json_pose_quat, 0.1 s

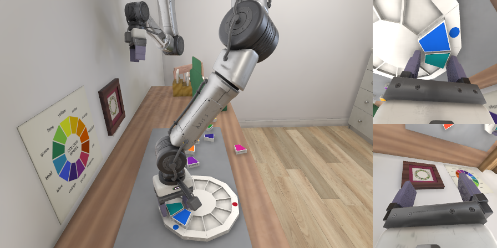R 260 -89 368, 22 19 -96, 15 96 22, 94. L 397 379 37, 0 -1 -100, 98 -21 0, 58. Base. Camera 603 768 514, -49 -74 -45, -82 57 -4
{"right": {"position": [0.260, -0.089, 0.368], "rotation": [0.105, 0.088, 0.985, 0.103], "gripper": 0.094}, "left": {"position": [0.397, 0.379, 0.037], "rotation": [0.002, 0.777, 0.629, -0.002], "gripper": 0.058}, "base": [0.000, 0.000, 0.000]}

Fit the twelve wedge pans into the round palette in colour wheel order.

{"right": {"position": [0.260, -0.088, 0.368]}, "left": {"position": [0.397, 0.379, 0.040], "rotation": [0.001, 0.777, 0.629, -0.002]}}
